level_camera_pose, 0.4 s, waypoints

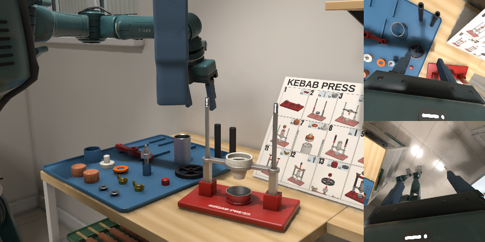R -9 42 327, 0 100 0, 3 0 -100, 110. L 44 214 1068, 17 96 24, 81 1 -59, 66. Base. Camera 425, -1 24 97, 100 2 0
R498510332500600500503500400110 L511554517517596524581501441066 B500500500

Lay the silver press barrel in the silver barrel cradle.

L498578549517597520576500435066
